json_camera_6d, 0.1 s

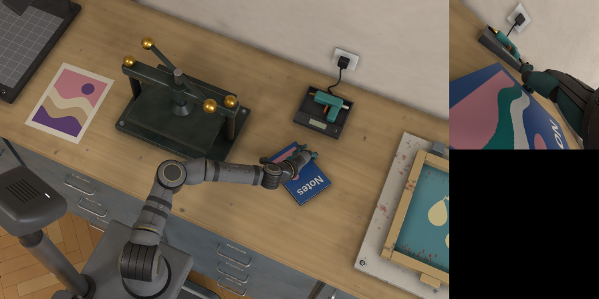R 274 42 1966, 32 19 93, 74 -66 -12, 0, tips 44 74 61, 18 60 106, 3 60 105. Camera 2645, 1 -44 -90
{"arm": {"position": [0.274, 0.042, 1.966], "rotation": [-0.588, -0.727, 0.354, 0.742, -0.659, -0.122], "gripper": 0.000, "thumb": [0.044, 0.074, 0.061], "index": [0.018, 0.060, 0.106], "middle": [0.003, 0.060, 0.105]}}

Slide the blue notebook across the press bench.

{"arm": {"position": [0.234, 0.062, 1.954], "rotation": [-0.695, -0.649, 0.311, 0.670, -0.741, -0.048], "gripper": 0.001, "thumb": [0.045, 0.074, 0.061], "index": [0.018, 0.058, 0.105], "middle": [0.003, 0.059, 0.105]}}
